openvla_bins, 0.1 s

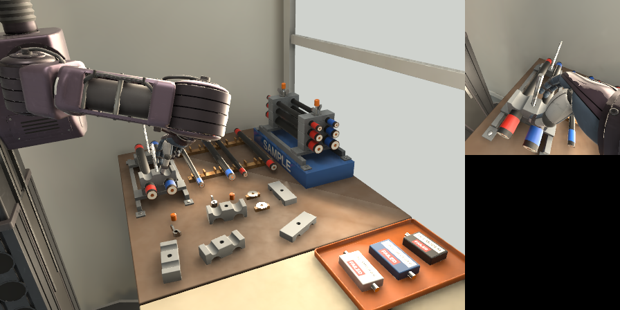R -191 27 940, -36 89 28, -34 -41 85, 44, tips 12 11 105, 20 68 106, 5 68 106, -8 34 56, -18 33 50. Base. Camera 529, -7 -89 -44

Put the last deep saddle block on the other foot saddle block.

145 126 123 127 129 129 145 128 128 128 128 128 128 128 128 128 128 128 128 128 128 128 128 128 128
